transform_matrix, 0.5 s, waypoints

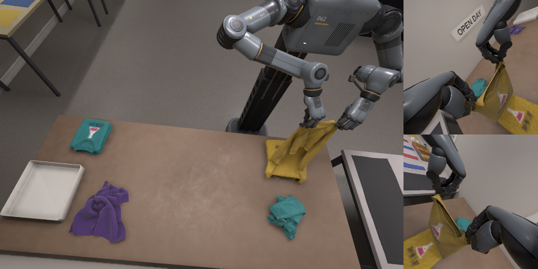R 461 -55 414, 1 0 -100, 91 41 1, 0, tips 16 47 120, 24 53 123, 6 58 125, -13 51 121. L 458 94 418, 1 -2 -100, -90 43 -2, 0, tips 16 -44 122, 24 -57 125, 6 -56 125, -13 -49 121. Base. Camera 955 -548 1085, -49 4 -87, -6 100 7
right matrix: -0.409 0.912 0.013 0.461 0.912 0.409 0.000 -0.055 -0.006 0.012 -1.000 0.414; gripper: 0.000; thumb: 0.016 0.047 0.120; index: 0.024 0.053 0.123; middle: 0.006 0.058 0.125; ring: -0.013 0.051 0.121
left matrix: -0.432 -0.902 0.008 0.458 -0.902 0.431 -0.022 0.094 0.017 -0.017 -1.000 0.418; gripper: 0.000; thumb: 0.016 -0.044 0.122; index: 0.024 -0.057 0.125; middle: 0.006 -0.056 0.125; ring: -0.013 -0.049 0.121
base: 0.000 0.000 0.000

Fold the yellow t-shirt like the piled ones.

right matrix: -0.408 0.913 0.009 0.458 0.913 0.408 -0.002 -0.055 -0.005 0.007 -1.000 0.411; thumb: 0.020 0.064 0.112; index: 0.023 0.041 0.118; middle: 0.006 0.048 0.121
left matrix: -0.432 -0.902 0.005 0.456 -0.902 0.431 -0.022 0.094 0.018 -0.014 -1.000 0.414; thumb: 0.021 -0.066 0.111; index: 0.022 -0.039 0.117; middle: 0.006 -0.047 0.120
